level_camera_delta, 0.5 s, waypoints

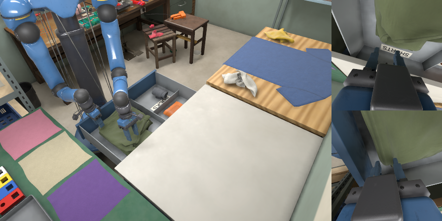R -421 956 824, 17 99 0, 75 -13 -64, 36. L -205 912 697, 15 96 -26, 58 13 80, 44. Base. Camera 1047, -2 72 69, 100 3 0

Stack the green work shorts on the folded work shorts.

R510444477490502483500 L517496521500500500500 B500500500
